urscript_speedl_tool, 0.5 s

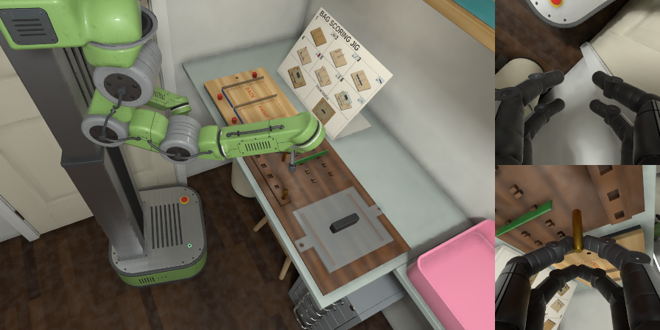R 189 812 662, 0 86 52, -100 0 1, 5, tips 18 -9 146, 18 12 146, -18 5 145, -18 -5 145. L -199 1217 990, -5 99 13, -93 -9 36, 29, tips 18 23 147, 18 -22 147, -18 -22 147, -18 23 147. Base. Camera 1817, 7 81 58, 100 -8 0

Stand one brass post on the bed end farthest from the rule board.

speedl(in_tool([-0.202, -0.033, 0.112, 0.00, 0.00, -0.02]), a=5) # right
rq_move(255) # right
set_thumb([0.000, 0.000, 0.000]) # right
set_index([0.000, 0.000, 0.000]) # right
set_middle([0.000, 0.000, 0.000]) # right
set_ring([0.000, 0.000, 0.000]) # right
speedl(in_tool([0.000, 0.000, 0.000, 0.00, 0.00, 0.00]), a=5) # left
rq_move(196) # left
set_thumb([0.000, 0.000, 0.000]) # left
set_index([0.000, 0.000, 0.000]) # left
set_middle([0.000, 0.000, 0.000]) # left
set_ring([0.000, 0.000, 0.000]) # left
set_base([0.000, 0.000, 0.000])
